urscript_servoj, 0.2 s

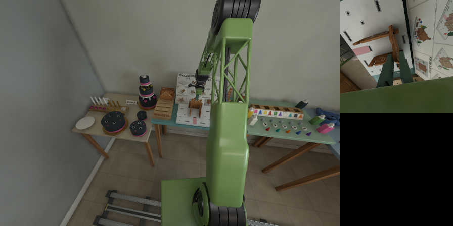R joints 8 40 108 0 32 -85, 813 -108 982, 0 0 -100, 97 -22 0, 15. Torso joints 710. Base. Camera 21 189 1633, 70 -5 -71, -7 -100 0
servoj([0.1419, 0.6961, 1.8891, -0.0048, 0.5571, -1.4826])
rq_move(218)
set_torso([0.710])
set_base([0.000, 0.000, 0.0000])

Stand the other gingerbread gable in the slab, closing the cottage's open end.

servoj([0.1420, 0.6776, 1.8832, -0.0046, 0.5822, -1.4829])
